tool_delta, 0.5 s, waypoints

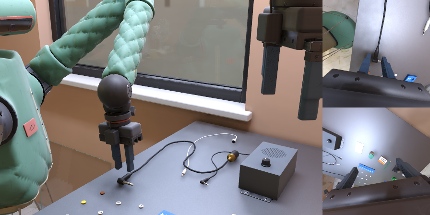R 175 122 434, 0 100 0, 8 0 -100, 110. L -102 417 790, 9 99 -5, 86 -10 -51, 30. Camera 1361, 0 30 95, 100 0 0

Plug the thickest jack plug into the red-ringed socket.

R500500500500500500500 L501498526500500499500
